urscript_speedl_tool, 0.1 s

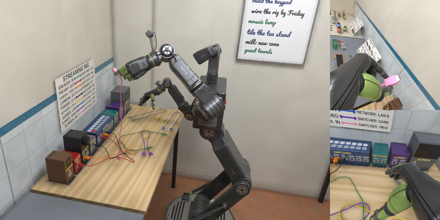R -100 845 1899, -22 88 -42, -87 2 49, 96, tips 15 -12 123, 21 106 124, 4 106 125, -13 107 122, -28 104 102. L -185 375 1181, -80 50 33, 38 0 92, 8, tips 16 -30 124, 16 -60 125, 7 -45 63, -10 -43 56, -22 -42 51. Base. Camera 1826, 2 42 91, 100 -4 0

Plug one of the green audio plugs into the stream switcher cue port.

speedl(in_tool([0.000, 0.000, 0.000, 0.00, 0.00, 0.00]), a=5) # right
rq_move(0) # right
set_thumb([0.000, 0.000, 0.000]) # right
set_index([0.000, 0.000, 0.000]) # right
set_middle([0.000, 0.000, 0.000]) # right
set_ring([0.000, 0.000, 0.000]) # right
set_little([0.000, 0.000, 0.000]) # right
speedl(in_tool([0.032, -0.012, -0.025, 0.00, 0.00, 0.00]), a=5) # left
rq_move(255) # left
set_thumb([0.000, 0.000, 0.000]) # left
set_index([0.000, 0.000, 0.000]) # left
set_middle([0.000, 0.000, 0.000]) # left
set_ring([0.000, 0.000, 0.000]) # left
set_little([0.000, 0.000, 0.000]) # left
set_base([0.000, 0.000, 0.00])
